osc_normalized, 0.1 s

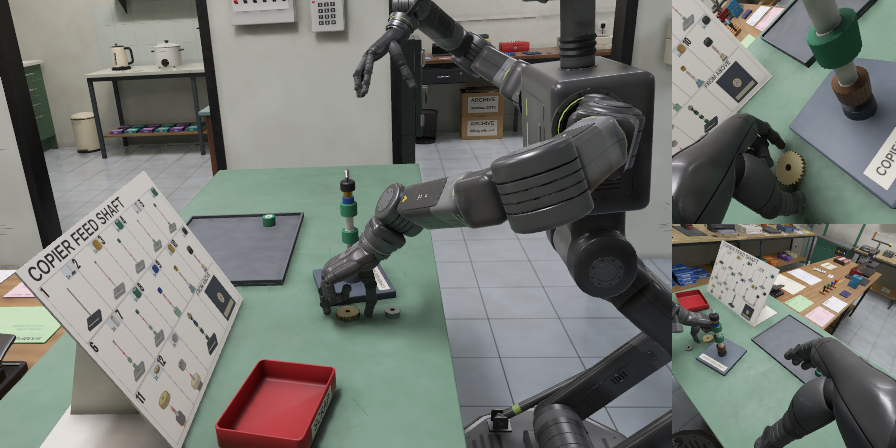R 375 -193 338, -16 39 -91, 92 39 0, 96, tips 15 -12 123, 21 106 124, 4 106 125, -13 107 122, -28 104 102. L 453 244 15, 0 0 -100, -99 13 0, 39, tips 15 -10 124, 15 -84 125, 6 -44 74, -10 -41 64, -22 -39 57. Base. Camera 364 1199 540, 10 -93 -35, -99 -8 -6

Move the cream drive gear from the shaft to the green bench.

[0.002, 0.000, -0.001, 0.000, 0.000, 0.000, -1.00, 0.000, 0.000, 0.000, 0.000, 0.000, 0.000, 0.000, 0.000, 0.000, 0.000, 0.000, 0.000, 0.000, 0.000, 0.000, 0.001, 0.000, 0.008, 0.000, 0.000, 0.000, 0.53, 0.003, -0.036, -0.003, 0.004, 0.040, -0.001, 0.000, 0.001, -0.014, 0.000, 0.000, -0.013, 0.003, -0.002, -0.013, 0.000, 0.000, 0.000]
